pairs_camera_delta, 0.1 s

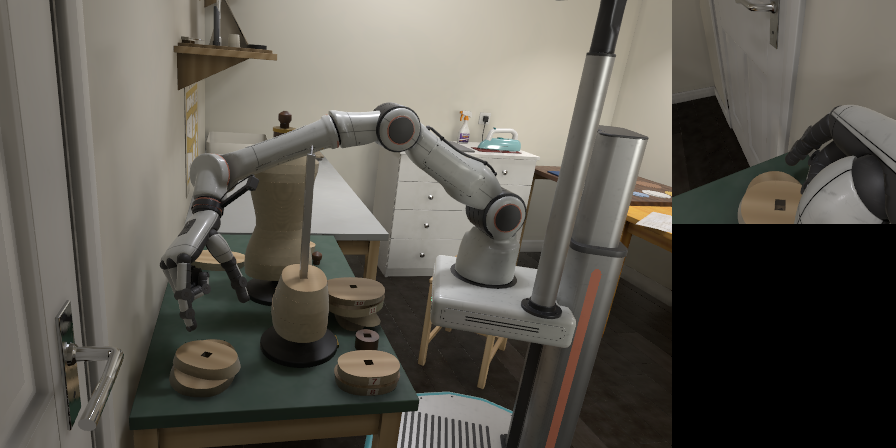R -231 161 964, 35 94 5, -56 25 -79, 78, tips 21 -1 177, 21 134 178, 9 62 105, -14 57 94, -31 55 84. Base. Camera 608, 8 -94 -32

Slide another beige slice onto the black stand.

position x=-16 y=+41 z=-8 rotation rx=-2.4 ry=-3.0 rz=-1.1 thumb thumb_x=+0 thumb_y=-1 thumb_z=+0 index index_x=+0 index_y=+0 index_z=+0 middle middle_x=+0 middle_y=+0 middle_z=+0 ring ring_x=+0 ring_y=+0 ring_z=-1 little little_x=+0 little_y=+0 little_z=+0 | base forward=+0 left=+0 turn_left=+0.0
